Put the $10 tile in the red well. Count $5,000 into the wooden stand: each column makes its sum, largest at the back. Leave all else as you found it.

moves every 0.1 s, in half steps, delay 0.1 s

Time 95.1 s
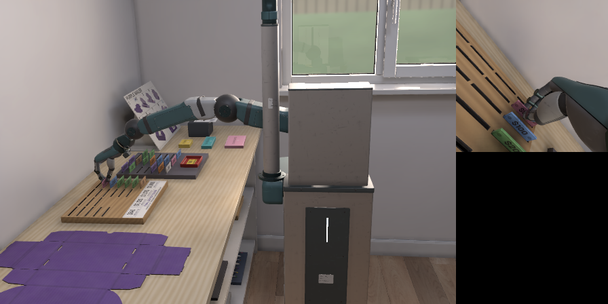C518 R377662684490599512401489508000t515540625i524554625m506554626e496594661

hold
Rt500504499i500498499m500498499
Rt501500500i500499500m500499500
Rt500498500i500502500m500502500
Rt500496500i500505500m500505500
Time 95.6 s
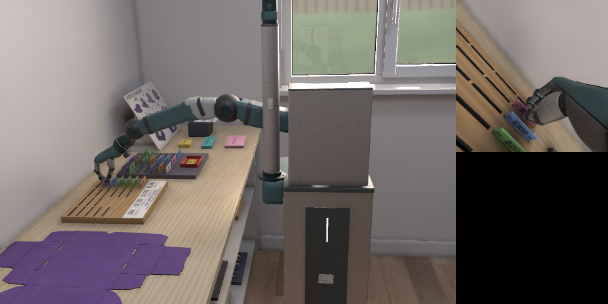C518 R377662684490599512401489508001t515539625i524555626m506554626e496594661

Rt500496500i500505500m500505500
Rt500496500i500503500
Rm500501500
Rt500499500
R500492500t501500499
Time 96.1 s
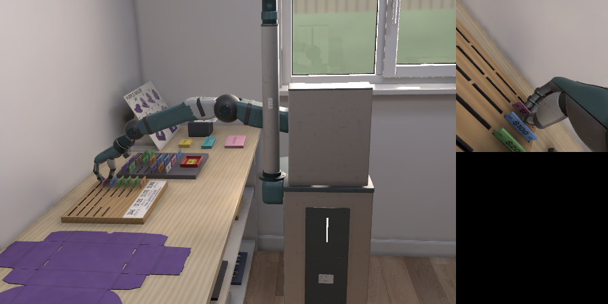C518 R377662683490599512401489508010t515534625i524559625m506559626e496594661

R500478500
R502470488496502503500
R505470465493504507500
R508478444489506508500
R511490434487506508500
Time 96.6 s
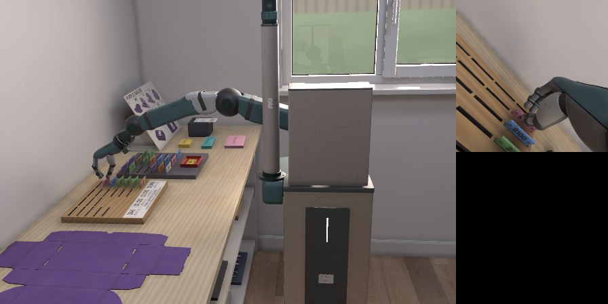C518 R377656678487599509402486511010t515534624i524559625m506559626e497588659

R509498446489504508500
R504500471
hold
hold
hold
hold
